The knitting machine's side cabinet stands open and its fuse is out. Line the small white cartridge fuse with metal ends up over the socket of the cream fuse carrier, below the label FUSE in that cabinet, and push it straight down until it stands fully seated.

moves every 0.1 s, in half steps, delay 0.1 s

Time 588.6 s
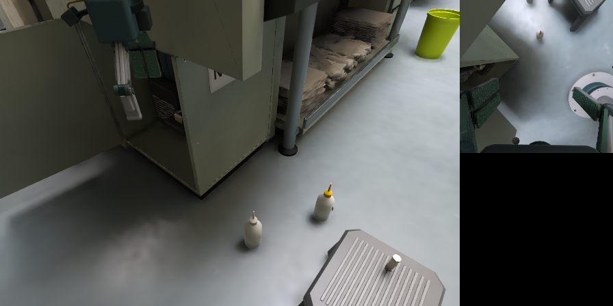C543 R449578385500600500506500400164e419377312

hold
R500506500
R500520500e500520502
R500536500e500536498
R500542500e500542498
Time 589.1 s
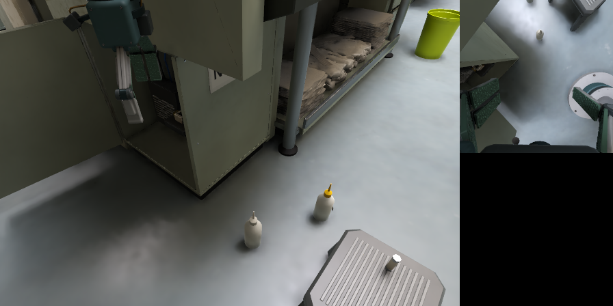C543 R449581385500600500506500400164e419379312

R500536500e500538498
R500524500e497526496
hold
hold
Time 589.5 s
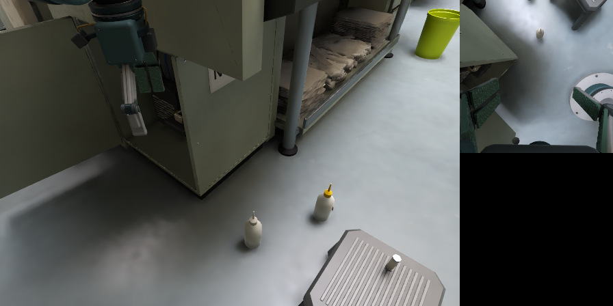C543 R449588385500600500506500400164e419387312

hold
hold
hold
R512510491500502500460
R528520480500504500460
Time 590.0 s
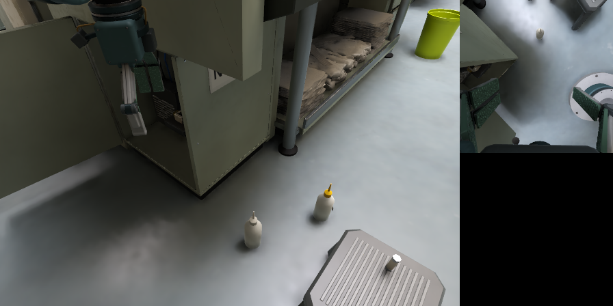C543 R449588385500600500506500400164e419387312

R544530468500504500460
R555536460500506498500
R568542453500508498460
R575546450498508498460
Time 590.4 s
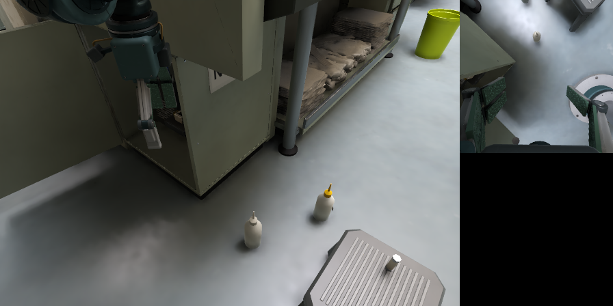C543 R458594379500600501502501400131e426390313

R579548449497508496460
R580546451497508495460
R582544452497508495460
R585542456497508495460
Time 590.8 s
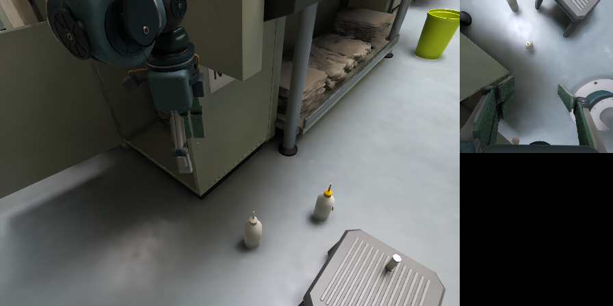C543 R475605368501600501496501400095e440398313

R587540457496508493475
R592540462496508491500
R593534466498510490500
R596532470498510488500
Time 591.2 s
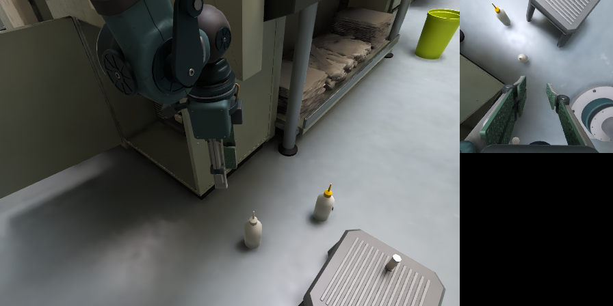C543 R495614358504600500490500401050e454406312

R596530472497508484500
R599532475494508483500
R599530475494508481500
R599532477496508478500
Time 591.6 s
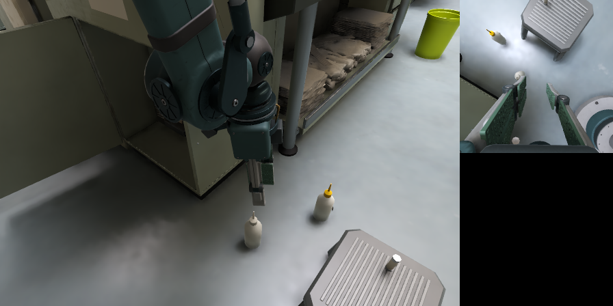C543 R516621352512599498483500401050e465414309

R597532478495508477500
R597532476495508475500
R597532478494508473500
R599532477492508473500
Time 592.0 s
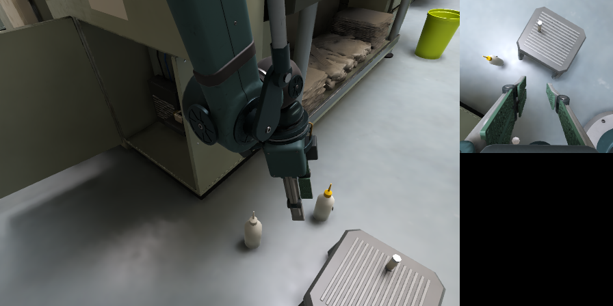C543 R538628346526596494477500403050e474423309

R599534475492508473500
R597534476492506473500
R595534476492506471500
R597534474490508469500
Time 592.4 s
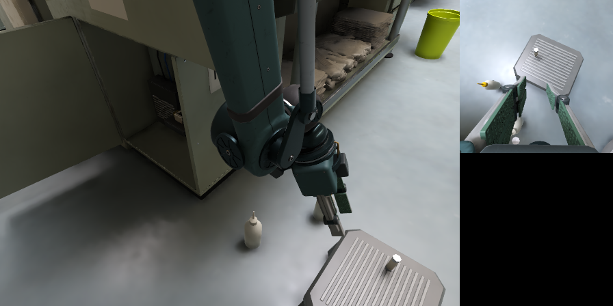C543 R559636340542590488471500404050e482436310

R597534474490508469500
R593534475490506471500
R581532477490506473500
R570526481491504477500
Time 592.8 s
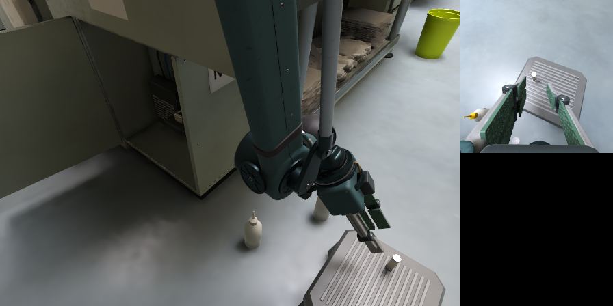C543 R580644334557579479466500406050e490452311

R549518488494502483500
R531512493496502489500
R516504499496502493500
R506502501499500494500
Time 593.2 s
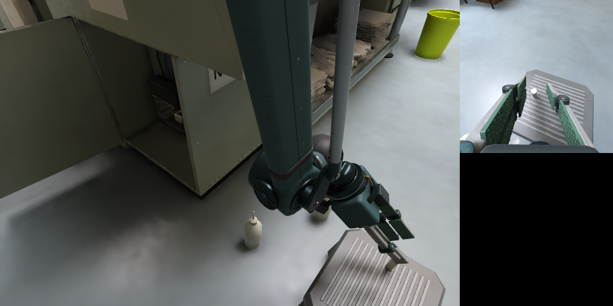C543 R592649330565571474463500407050e494463311

hold
hold
hold
hold
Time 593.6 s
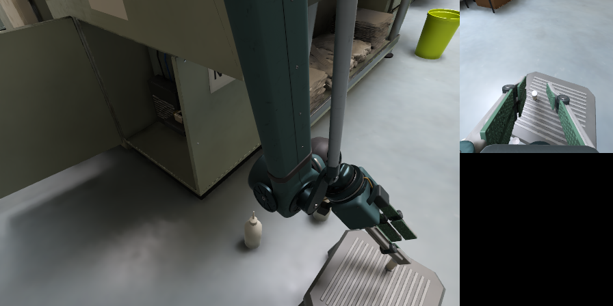C543 R593649330567569473463500407050e494465311

hold
R513512501
R521528502
R517542503
R506548501
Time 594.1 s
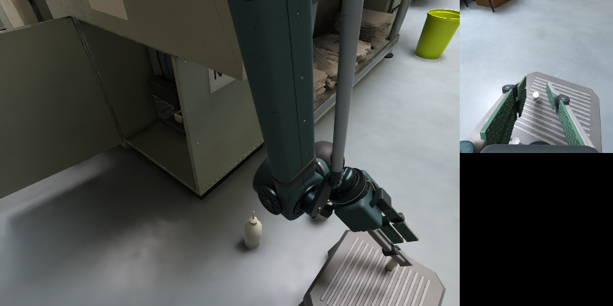C543 R596653331567569473463500407050e495468311

R502548500
R500538500
R500520500
R500506500500500502500
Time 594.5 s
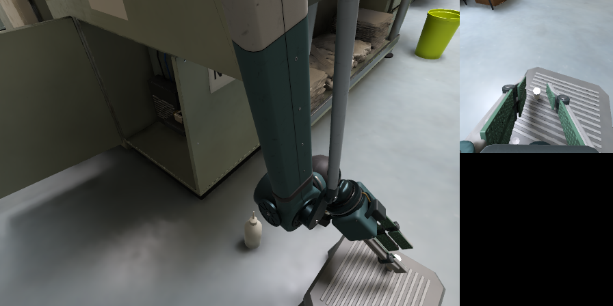C543 R596662331567569473463500407050e496478312

hold
R500500500500500502460
R500500500500500500460
R500500500500500500460
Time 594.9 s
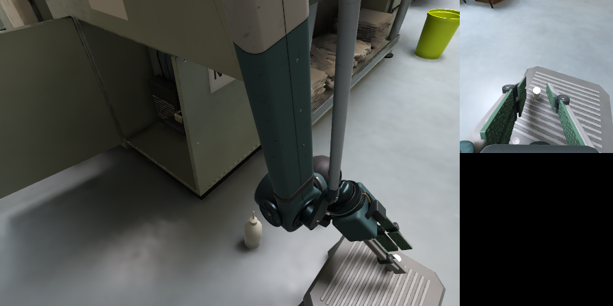C543 R596663331567570473463500407050e496479312

hold
R500500500500500500466
hold
hold
hold
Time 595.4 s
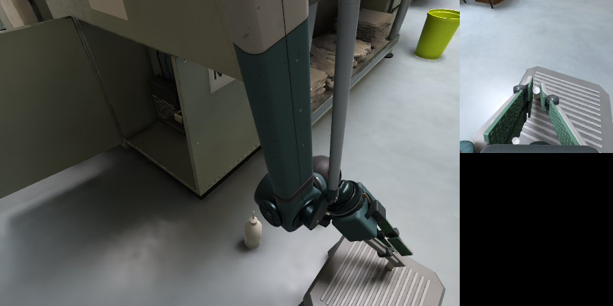C543 R596663331567569473463500407016e496479312

hold
hold
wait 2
R498480500
R494460501500498502500
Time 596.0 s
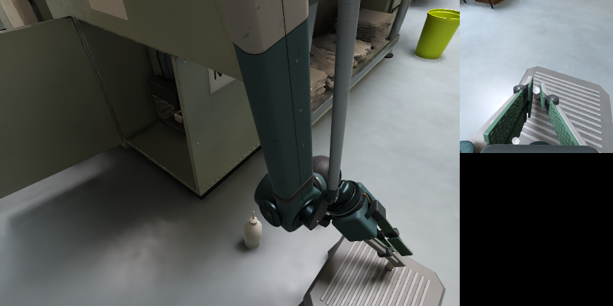C543 R596663331567569473463500407016e496479312

R482440504503498505500
R471430508504496507500
R448428515505492513500
R428434519506490519500
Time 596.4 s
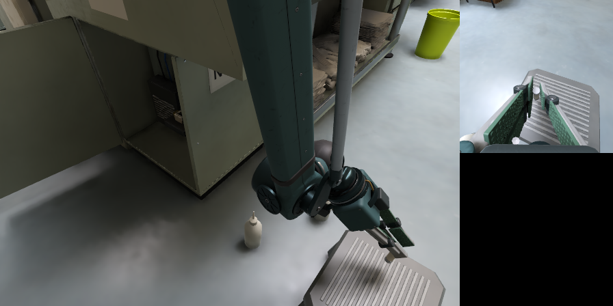C543 R592650332565572476465500406016e494464311

R415440522506488521500
R409448523507486525500
R407454523507486525500
R405458526506486527500
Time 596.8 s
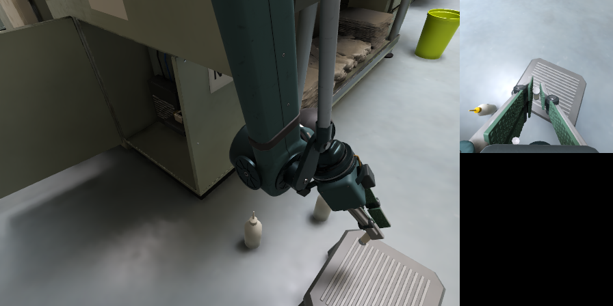C543 R574637336555582485474500403016e487443309

R403462526506486527500
R401466527506486527500
R399470525504484528500
R399472525504484528500
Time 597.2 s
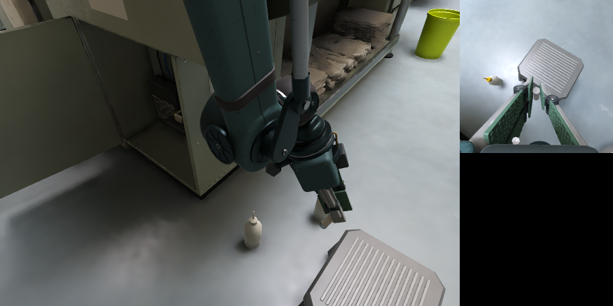C543 R553628342541591494484500401016e478426307

R399472527503484526500
R398476529501484526500
R398478529501484524500
R398482531501484522500
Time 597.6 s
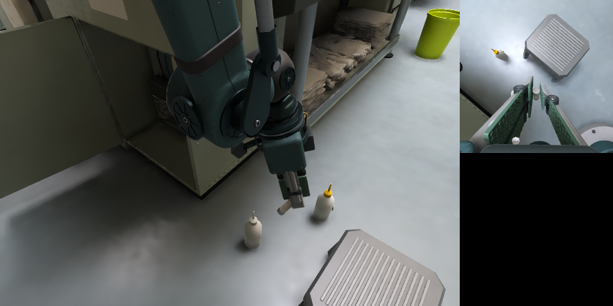C543 R530622348525597499497500400016e469416307

R399484535500484520500
R400486539500484518500
R403488545499484515500
R404490551500484512500
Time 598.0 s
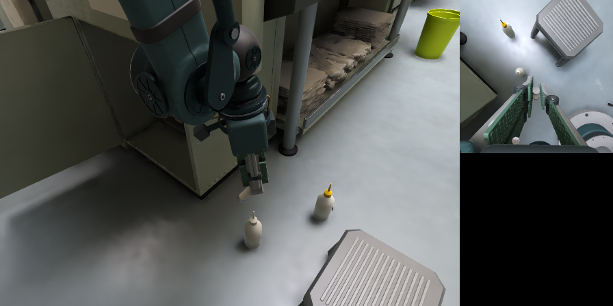C543 R508617355513599501509499400016e460410311

R407492556500484508500
R411492562501482504500
R414492567502482500500
R417492570504484497500
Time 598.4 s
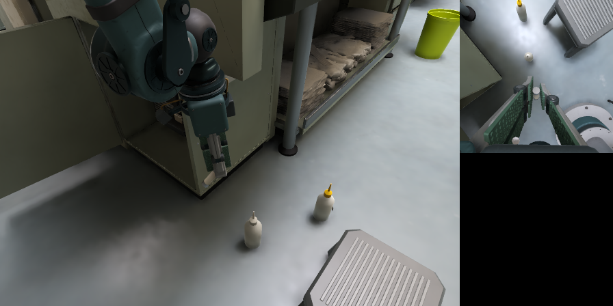C543 R488615367509600501521499402016e448407318

R419494572505484493500
R421496574506484491500
R422498578508482488500
R425500579507482486500
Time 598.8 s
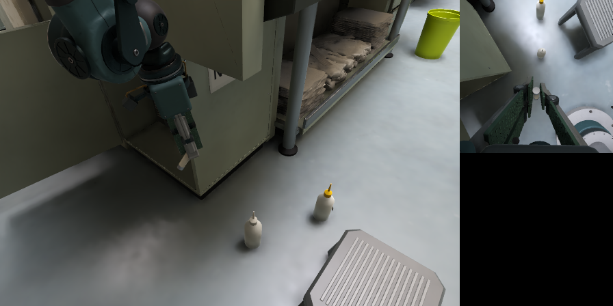C543 R470613382515599504533499406016e432406326

R429500582509482486500
R432504586513482483500
R437506589514482481500
R443508591514482481500
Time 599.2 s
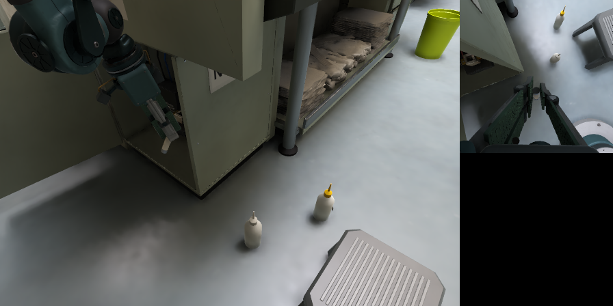C543 R454613400526596512545499411016e416408334

R451512596516482480500
R458514601518482478500
R468516603518484478500
R477518605520484477500
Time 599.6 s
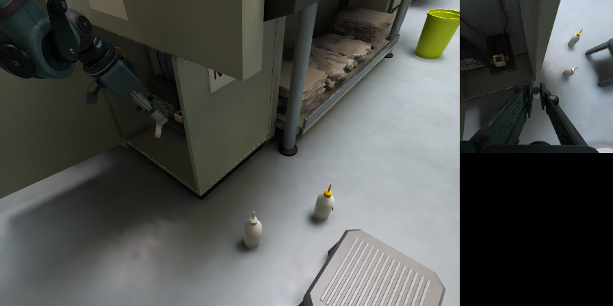C543 R443615421538589525556499417016e403416342

R486522607520484479500
R492522608520484479500
R504526605519486482500
R515528601517488484500
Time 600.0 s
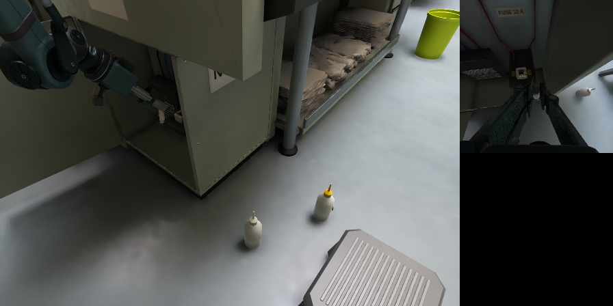C543 R439620444548578540565499424016e396429351

R525530591512490489500
R532528573509494494500
R531522551505496497500
R525516532
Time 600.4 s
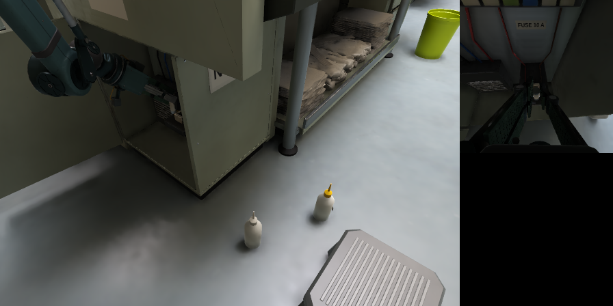C543 R444626464551571548569499427016e397443357

R516510517504498499500
R508506509
hold
hold
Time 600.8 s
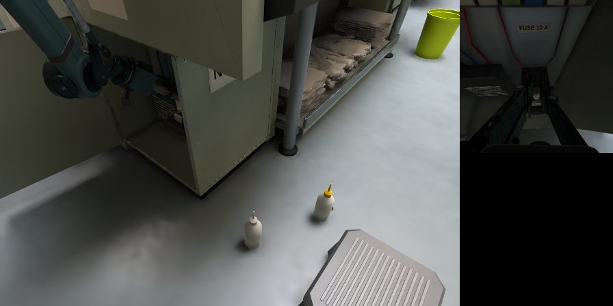C543 R447628468551569550570500429016e399447359

hold
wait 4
R502502502
R503506504
R503508505
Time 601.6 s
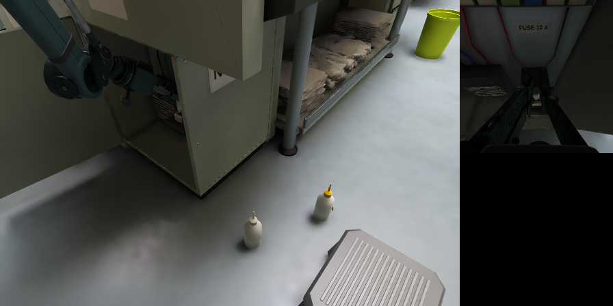C543 R447628469551569550570500428016e399447359

R503508504
R502508502
R500508502
R500510502
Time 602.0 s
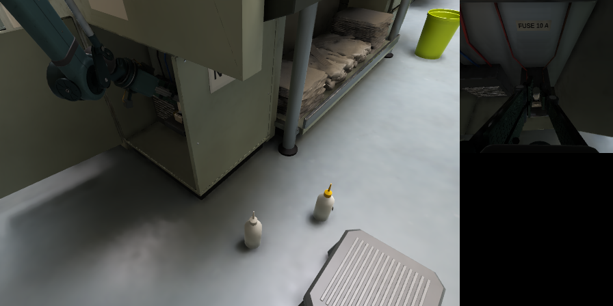C543 R448630469551569550570500428016e400449359

R500512500
R500512500
R500510500
R500508500
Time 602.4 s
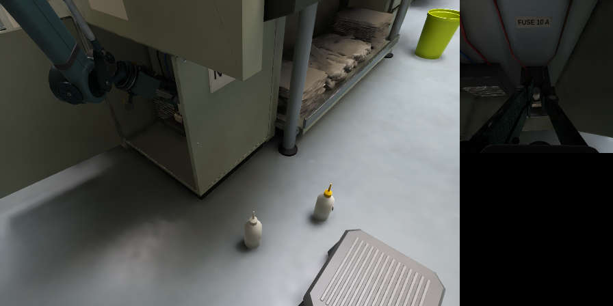C543 R448632469552569551570500428016e400451360

hold
R500506500
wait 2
R502512502
R502520502
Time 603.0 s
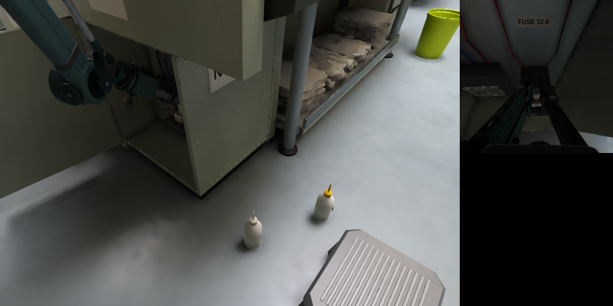C543 R448632469552569551570500428016e399452360

R502524502
R502530502
R502534502498500502500
R502534502499500504500
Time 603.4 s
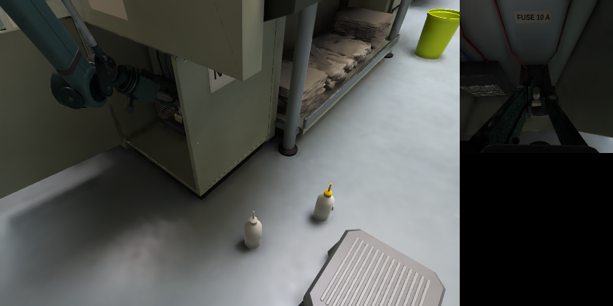C543 R448635469552569551570500429016e400454361

R504530501
R503526504
R503522504
R503520504
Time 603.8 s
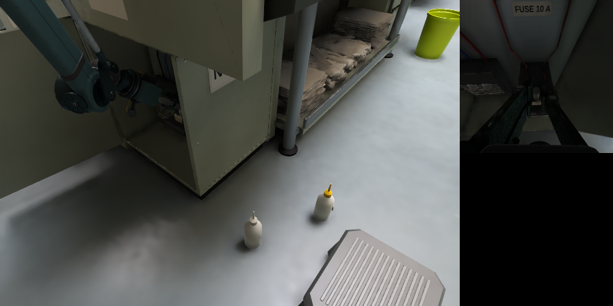C543 R448639469551569551570501429016e400457362

R502518502
hold
hold
R500508502
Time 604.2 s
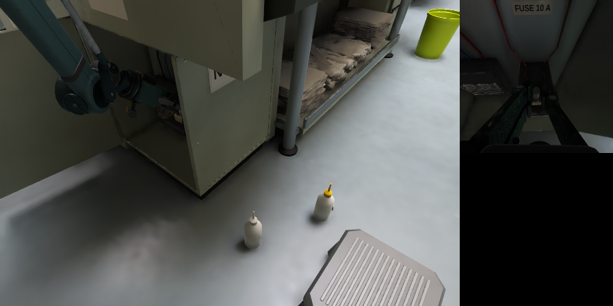C543 R448639469551569551570501429016e400458362

R500502500498500502534
hold
R500500500
hold
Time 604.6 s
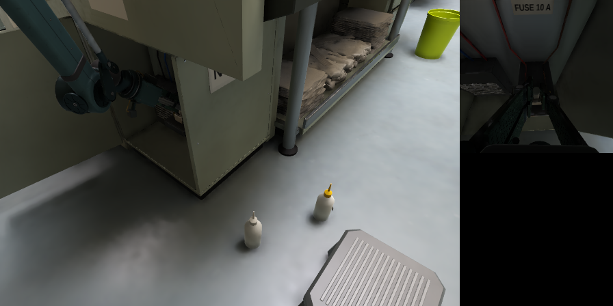C543 R448639469551570551570501429023e400457362

hold
hold
R498498498
R490490490498500498500
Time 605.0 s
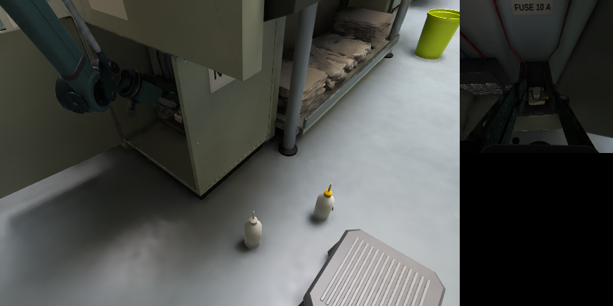C543 R448639469550570551570501429050e401457362

R479478480496500501500
R464470465491500506500
R454468454486500513500
R449470449481502518500
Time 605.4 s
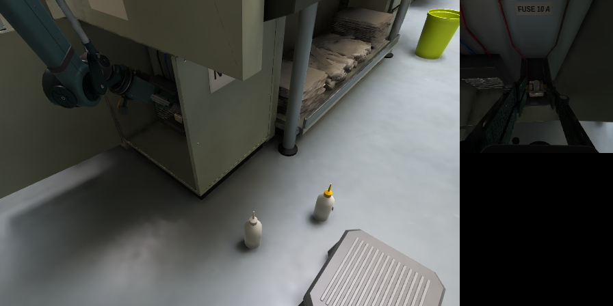C543 R442634463548573548570500429050e398450360

R446476448478502523500
R444480448476500523500
R449484449476500523500
R457488458480500521500
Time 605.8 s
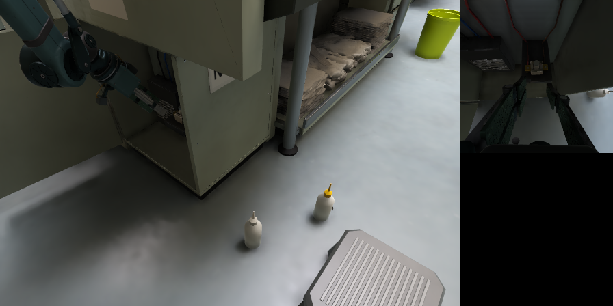C543 R430629452536586535570500428050e395436355

R467490468483500518500
R482496483
hold
hold
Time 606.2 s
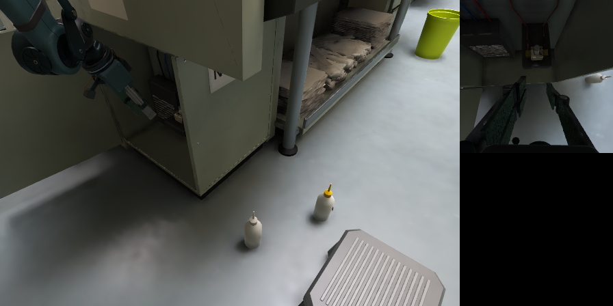C543 R424627446528592527570500428050e395430352

hold
hold
hold
hold
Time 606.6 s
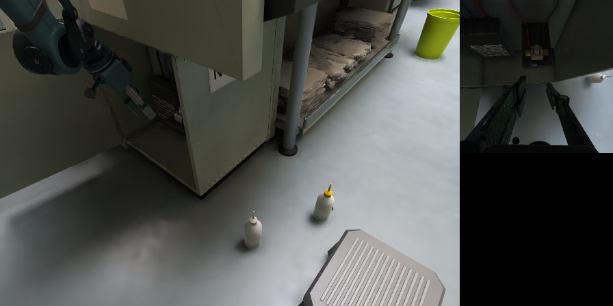C543 R424627446528592527570500428050e395430352

hold
hold
hold
hold
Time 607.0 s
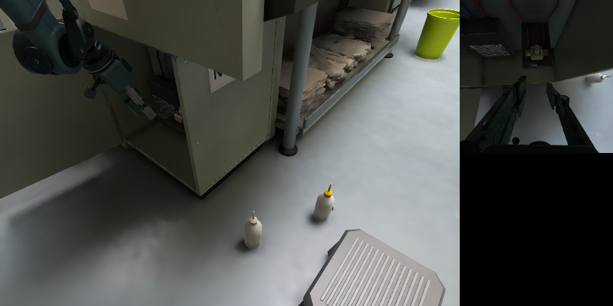C543 R424627446528592527570500428050e395430352

hold
hold
hold
hold
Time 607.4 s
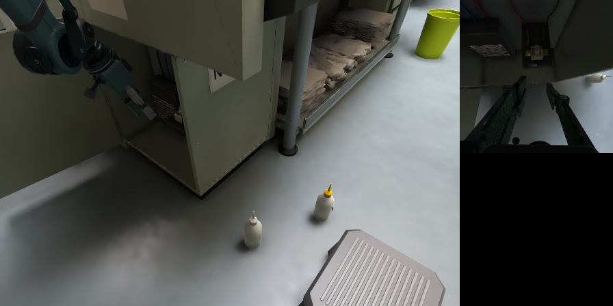C543 R424627446528592527570500428050e395430352

done
